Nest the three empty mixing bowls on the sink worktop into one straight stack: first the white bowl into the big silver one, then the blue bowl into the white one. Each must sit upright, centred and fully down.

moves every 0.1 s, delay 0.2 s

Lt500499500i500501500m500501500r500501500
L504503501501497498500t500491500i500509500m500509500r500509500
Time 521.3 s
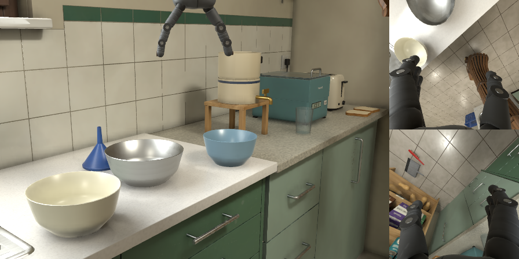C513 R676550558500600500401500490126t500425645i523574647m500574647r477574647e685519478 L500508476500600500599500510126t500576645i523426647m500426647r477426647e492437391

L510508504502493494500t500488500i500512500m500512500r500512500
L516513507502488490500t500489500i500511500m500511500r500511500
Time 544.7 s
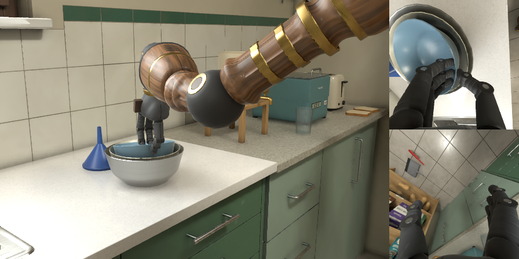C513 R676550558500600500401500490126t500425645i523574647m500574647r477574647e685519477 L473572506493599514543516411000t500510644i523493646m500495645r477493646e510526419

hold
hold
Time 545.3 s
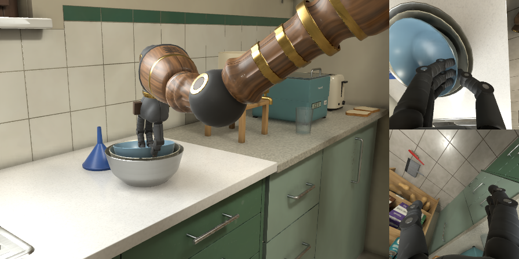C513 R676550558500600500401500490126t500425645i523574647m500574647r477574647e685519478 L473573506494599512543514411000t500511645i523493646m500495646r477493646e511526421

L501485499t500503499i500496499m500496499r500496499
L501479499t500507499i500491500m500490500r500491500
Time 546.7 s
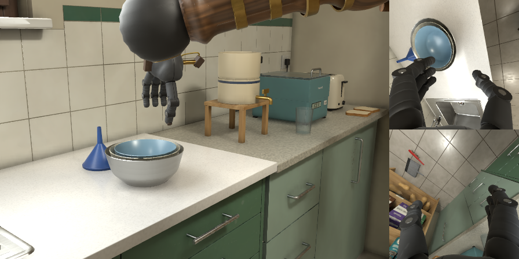C513 R676550558500600500401500490126t500425645i523574647m500574647r477574647e685519478 L481544491487596526542529414074t500547645i523455647m500455647r477455647e488496390

hold
R501498497 L501498496
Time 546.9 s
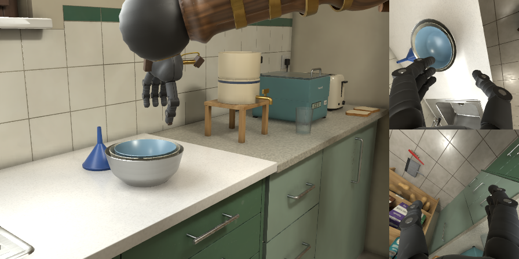C513 R676550559500600500401500490126t500425645i523574647m500574647r477574647e684519478 L481544492488596526542529414074t500547645i523455647m500455647r477455647e488496390

R500499498 L500499497
R498500501 L499500499
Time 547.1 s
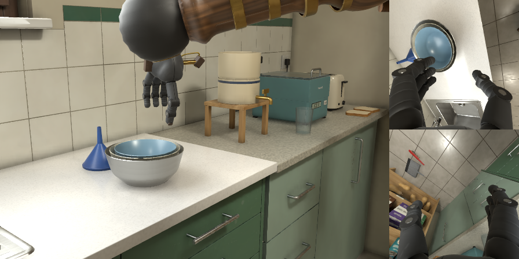C513 R677550558500600500401500490126t500425645i523574647m500574647r477574647e685519477 L481544491488596526542529414074t500547645i523455647m500455647r477455647e488496391

hold
hold
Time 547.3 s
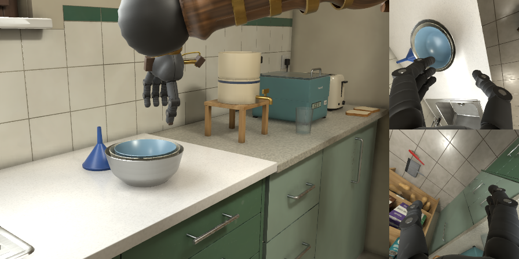C513 R677550558500600500401500490126t500425645i523574647m500574647r477574647e685519477 L481544490488596526542529414074t500547645i523455647m500455647r477455647e488495390

L500499499
L501498500
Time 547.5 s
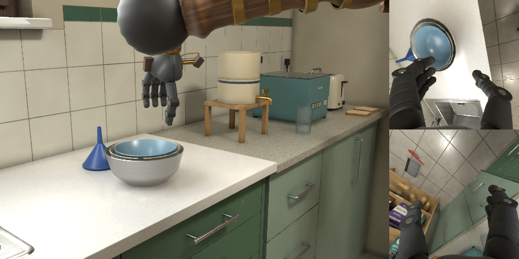C513 R676550559500600500401500489126t500425645i523574647m500574647r477574647e684519477 L480544490487596526543529414074t500547645i523455647m500455647r477455647e488494390

hold
L501500502
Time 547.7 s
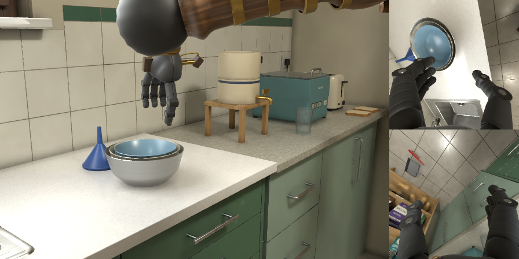C513 R676550558500600500401500490126t500425645i523574647m500574647r477574647e684519477 L480544490488596526542529414074t500547645i523455647m500455647r477455647e488494389

hold
hold
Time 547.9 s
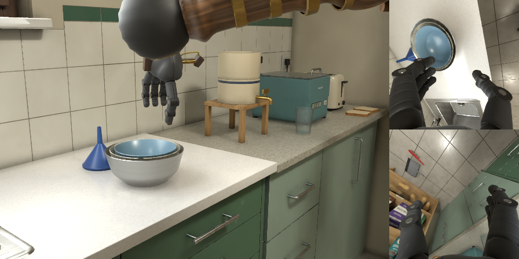C513 R676550558500600500401500490126t500425645i523574647m500574647r477574647e685519477 L481544490488596526542529414074t500547645i523455647m500455647r477455647e488496390

hold
R500499499
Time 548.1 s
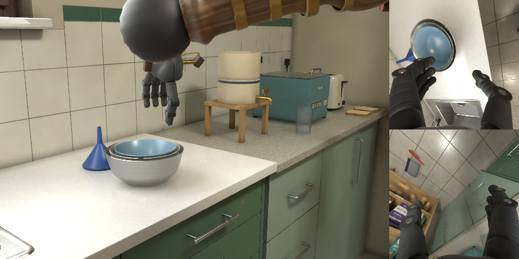C513 R676550558500600500401500490126t500425645i523574647m500574647r477574647e685519477 L481544491488596526542529414074t500547645i523455647m500455647r477455647e488497390

hold
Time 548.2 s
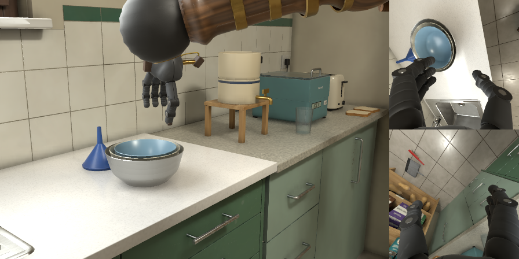C513 R676550558500600500401500490126t500425645i523574647m500574647r477574647e685519477 L481544491488596526542529414074t500547645i523455647m500455647r477455647e488497390

hold
hold
L500500499
hold
hold
hold
L501499500
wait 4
L499500497
hold
R501498497 L501498498
R502499499 L502499501
R503500501 L501500503
R501501502
done
